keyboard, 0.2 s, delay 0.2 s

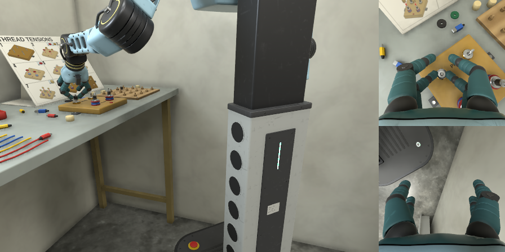R 356 548 1037, -8 98 20, 1 -20 98, 112, tips 19 -66 131, 19 66 131, -19 66 131, -19 -66 131. L -427 174 937, -36 77 53, 83 0 56, 22, tips 19 19 131, 19 -19 131, -19 -15 129, -19 15 129. Base. Camera 1076, 0 31 95, 100 1 0

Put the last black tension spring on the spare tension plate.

L> d8 r22 w37 e2
